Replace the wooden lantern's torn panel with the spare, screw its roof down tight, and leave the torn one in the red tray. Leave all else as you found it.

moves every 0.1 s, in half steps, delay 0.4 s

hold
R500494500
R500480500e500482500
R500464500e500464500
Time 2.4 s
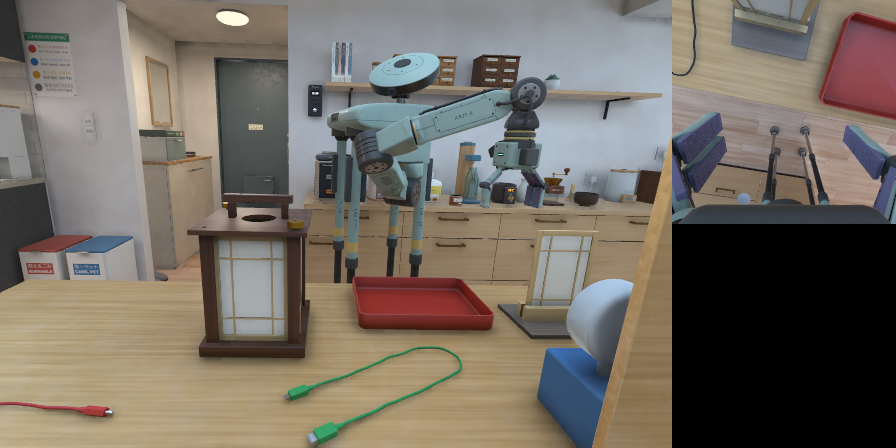C513 R604534445500600500403500478120e527505479

R500458500e500458500
R500462500e500460500
R500476500e497472499
hold
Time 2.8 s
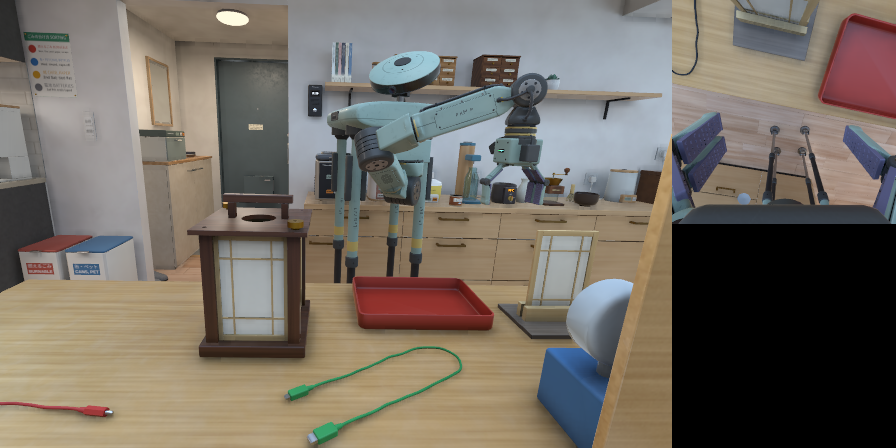C513 R604529445500600500403500478120e527501479

hold
hold
hold
R500498500
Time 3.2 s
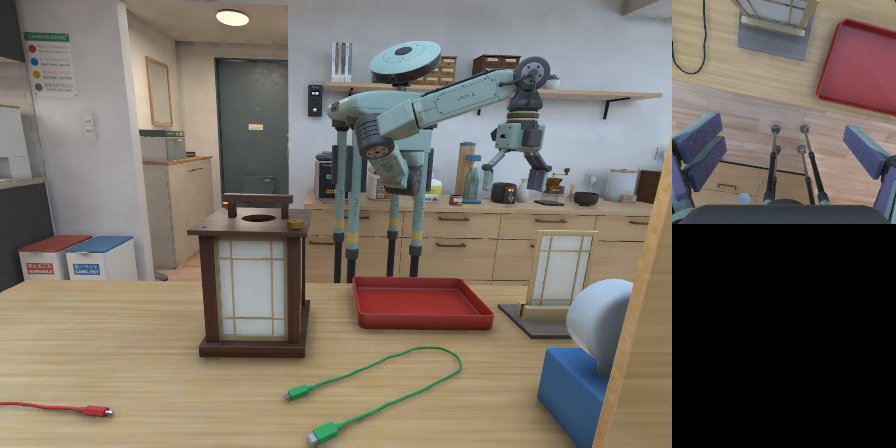C513 R604524445500600500403500478120e527495478

B500499499
B502495496
B504490491
B506483486
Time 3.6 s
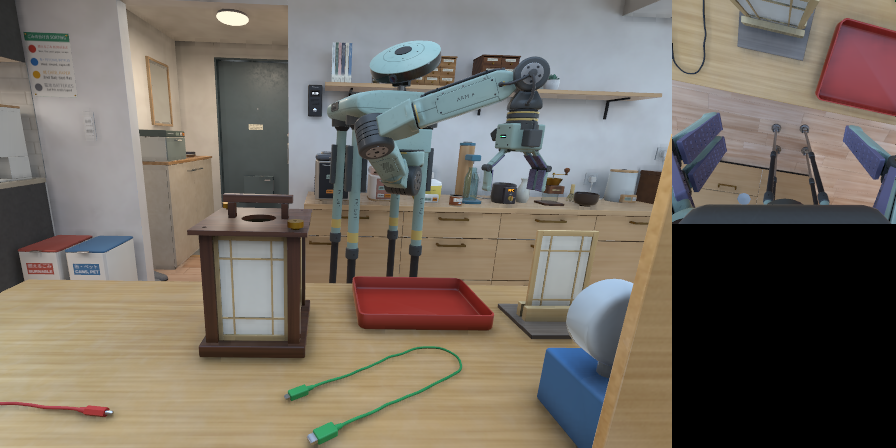C513 R604524445500600500403500478120e527495478

B508477481
B510472477
B512468473
B513465470
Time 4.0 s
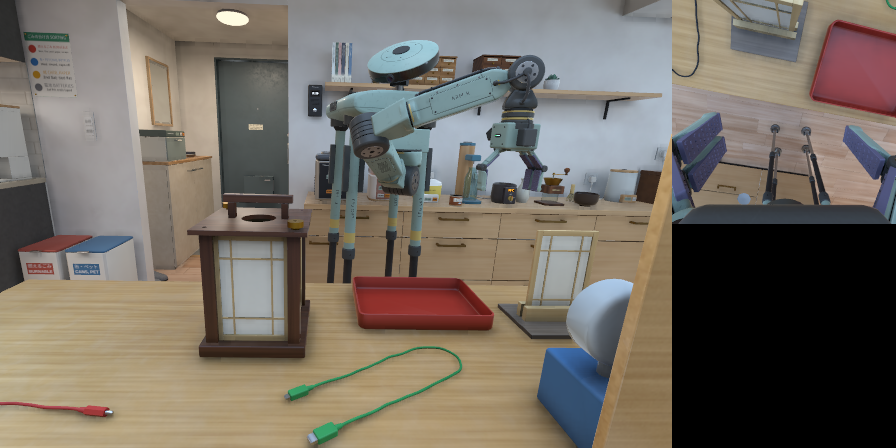C513 R597524441500600500402500480120e520495477

B514461468
B514459466
B514458465
B514459465
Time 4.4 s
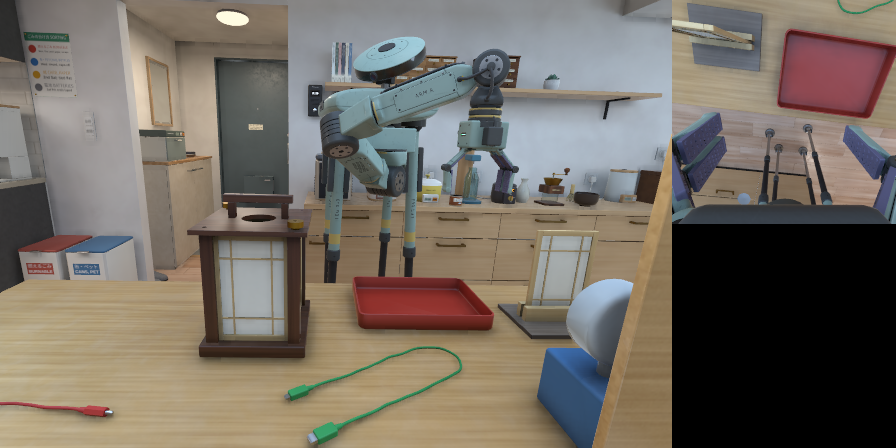C513 R571524430500600500401500488120e498495472

B514459466
B514462467
B513464469
B511468473
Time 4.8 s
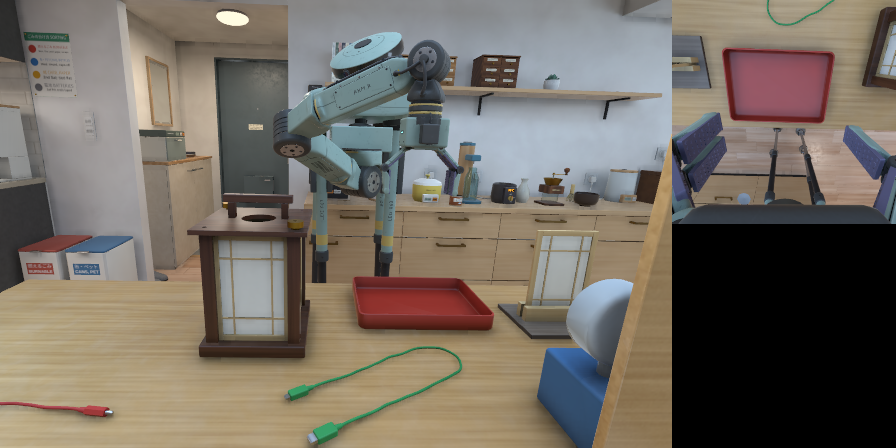C513 R536524419500600500400500498120e467495468

B509473478
B508479482
B507484486
B504490491
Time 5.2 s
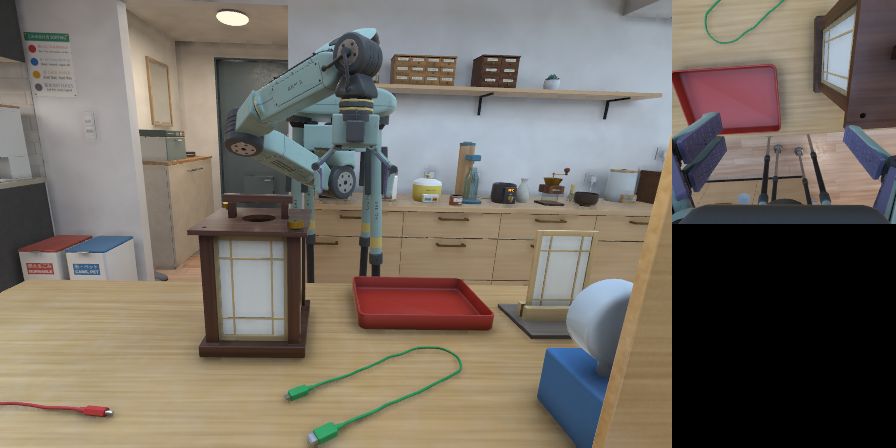C513 R503524413500600500400500508120e440496468

hold
hold
hold
hold
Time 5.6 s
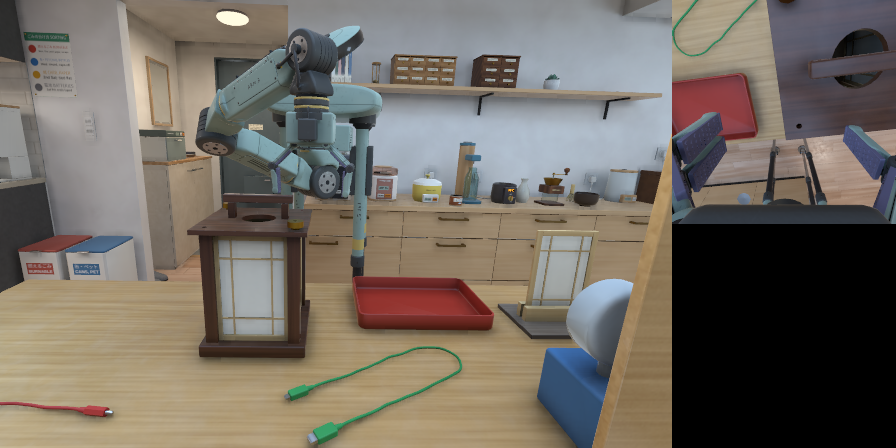C513 R488524411500600500401500512120e428496469

hold
hold
hold
R493496504500510500460
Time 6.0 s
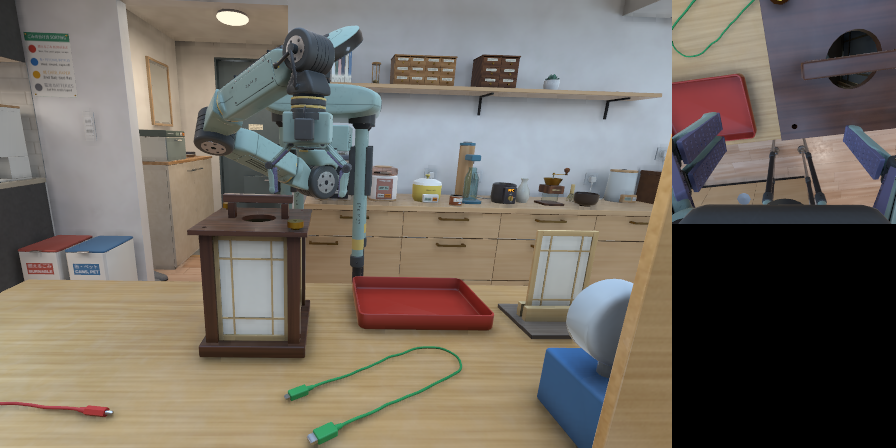C513 R489524411500600500401500512120e428495469

R483492510500524500460
R472486516500544500460
R463482519500564500460e482474541
R456482521500582500460e481466551
R451482519500596500460e484462556
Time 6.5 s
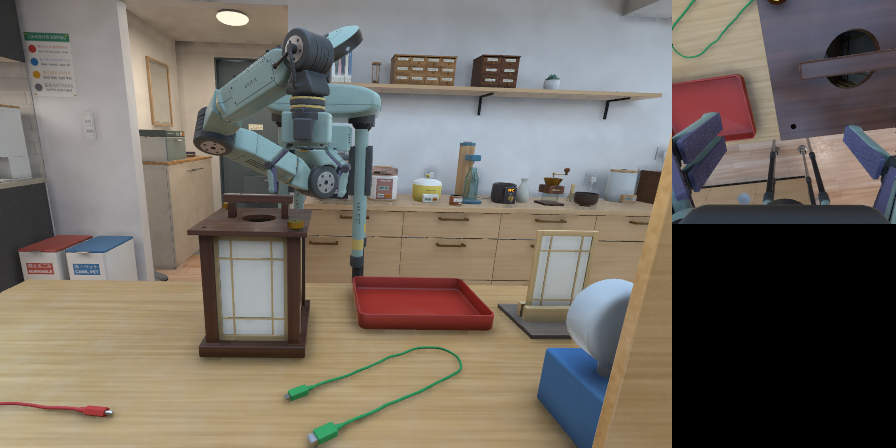C513 R488523411500600500402500517117e427495470

R448486514500602500460e487464554
R449488509502602499460e486482540
R449492504502602499500e486494531
R447496501500602500500e488494530
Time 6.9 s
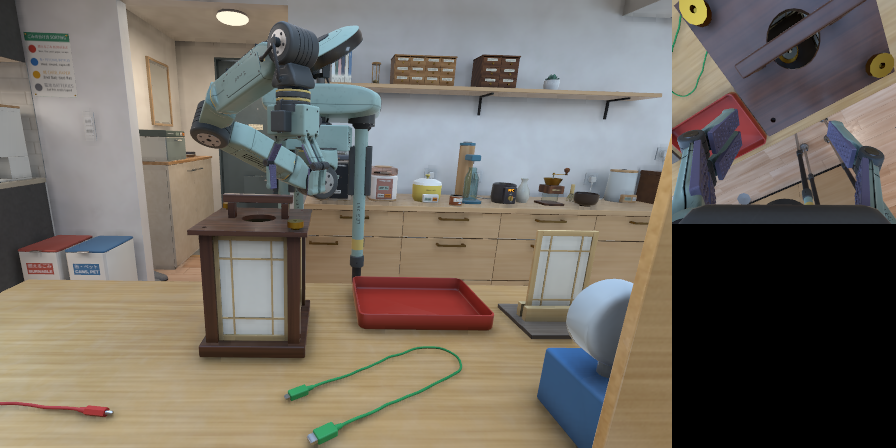C513 R479519415500600500424500565084e422488481

R445498497500600500500e486502524
R442498496500602500500e491496524
R444500495500590500500e496486528
R451498496501574502500
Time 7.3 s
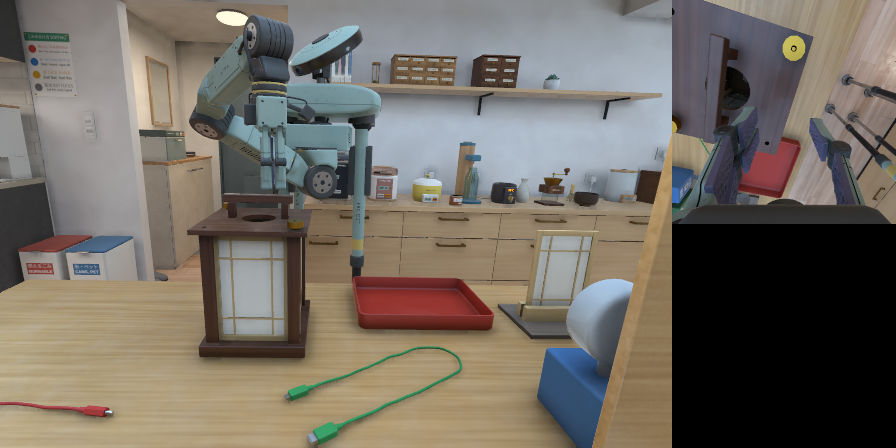C513 R468517417500600500490500600048e420485489

R462498499501552502500
R476500498500532500500
R486502499498516501500
hold
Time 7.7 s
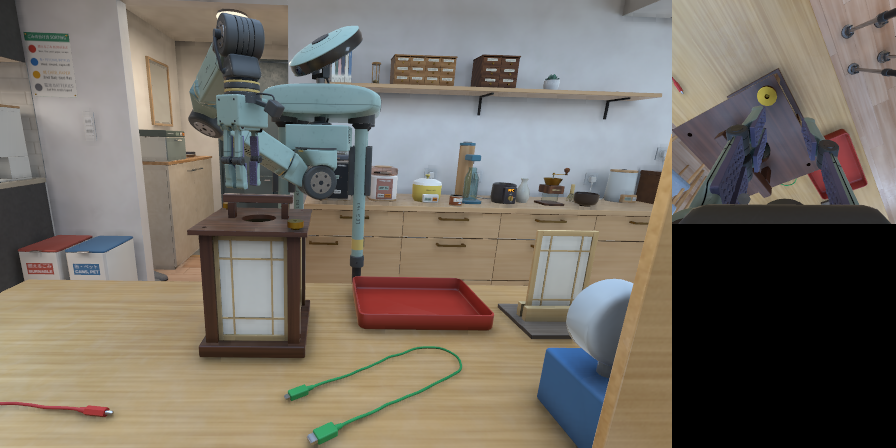C513 R455517416500600500558500582040e418483494

R502500499500500500500
R502498499
hold
R500502500
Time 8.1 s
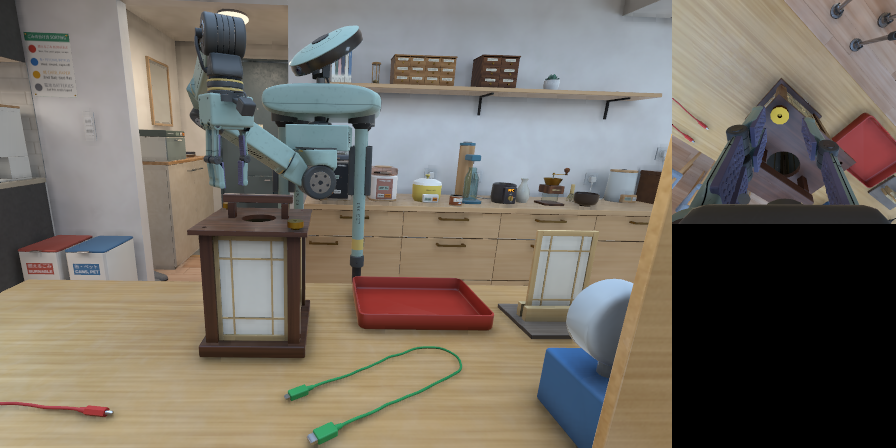C513 R451517415500600500574500568040e418482495

R501508497500502500500
R499518494500506500500
R499532494500506500500
R499544494500506500500
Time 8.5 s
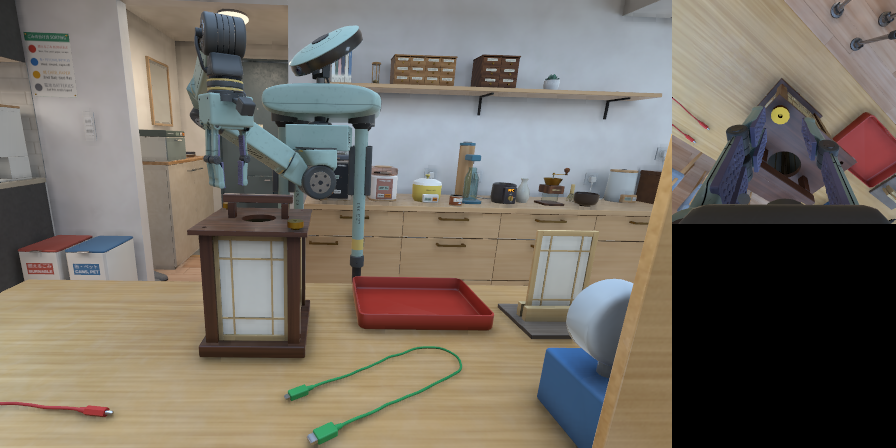C513 R451517415500600500574500568040e418482495

R500538496e494508501
R499524498
R500512500
hold
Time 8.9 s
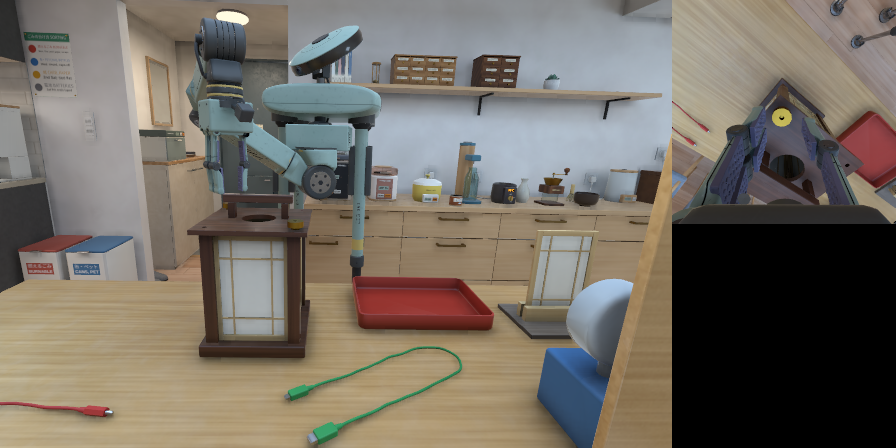C513 R451522414500600500576500565040e417485494

hold
R500498500500500500479
hold
R500500500
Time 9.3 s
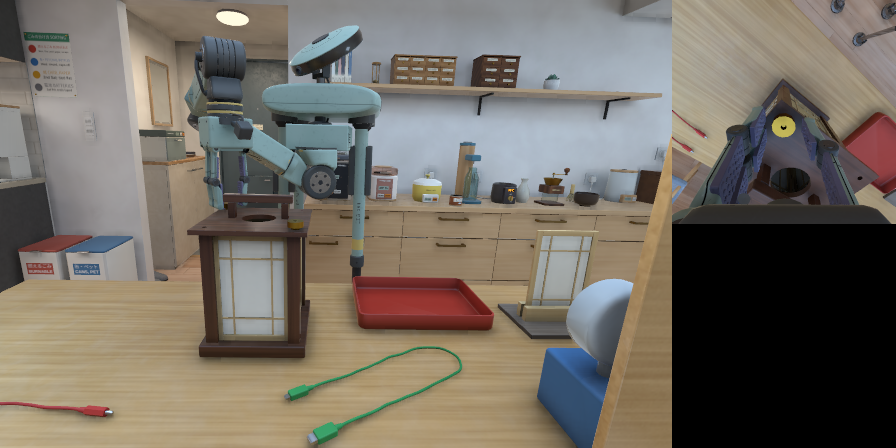C513 R451527414500600500577500564040e416485495

hold
hold
hold
hold
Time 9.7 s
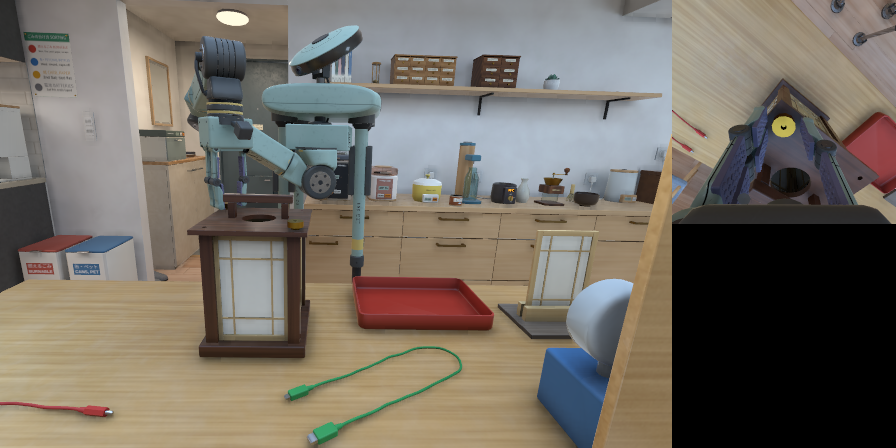C513 R451527414500600500577500564029e416485495

R500500500500500500493
R500500500500500500504
hold
hold
hold
